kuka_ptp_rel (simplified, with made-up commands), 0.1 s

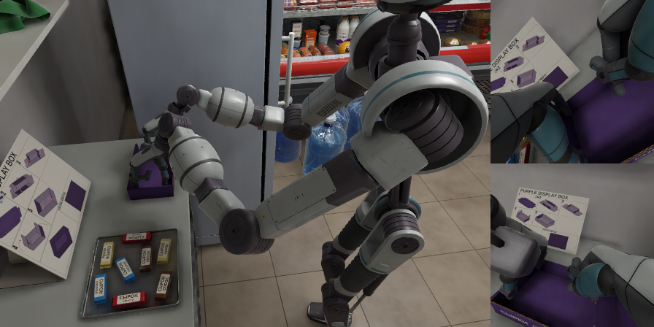R joints 38 18 -12 87 48 -69 1, 777 -143 79, -2 42 -91, 95 29 11, 0, tips 50 99 105, 28 70 155, 8 43 95. L joints 55 11 -54 84 5 -94 60, 761 -10 53, -4 14 -99, -96 -28 0, 53, tips 21 -8 153, 22 -108 155, 9 -54 93. Torso joints 556. Base. Camera 276 881 948, 12 -75 -65, -99 -15 -1

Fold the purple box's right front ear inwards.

R: PTP_REL {A1 -0.06, A2 0.03, A3 0.03, A4 0.24, A5 -0.02, A6 -0.06, A7 0.10}
L: PTP_REL {A1 -0.26, A2 0.78, A3 -0.01, A4 0.47, A5 0.24, A6 0.36, A7 -0.25}
L: GRIP(53.3)
